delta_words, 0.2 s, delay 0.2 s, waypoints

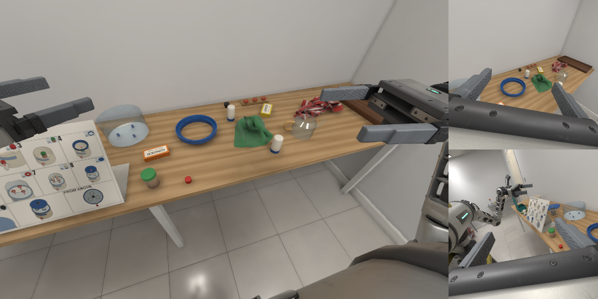R 185 144 217, -100 7 2, 3 10 99, 110. L -286 145 270, 42 17 89, 89 10 -44, 110. Base. Camera 575, 0 73 69, 100 0 0

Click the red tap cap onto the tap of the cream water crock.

R right 0 L right 14 down 24 away 11 tipnear 12 cw 7 tipleft 8
